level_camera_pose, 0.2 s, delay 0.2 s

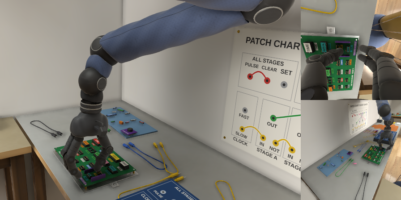R -170 454 755, -7 100 -5, -82 -9 -57, 44, tips 0 -34 176, 15 32 178, -15 33 178. Camera 507, 1 30 95, 100 -4 0
R458613439493600495418491443044t500500500i500500500m500500500

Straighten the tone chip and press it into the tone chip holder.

R457615438503600502418504443048t500496501m500499500
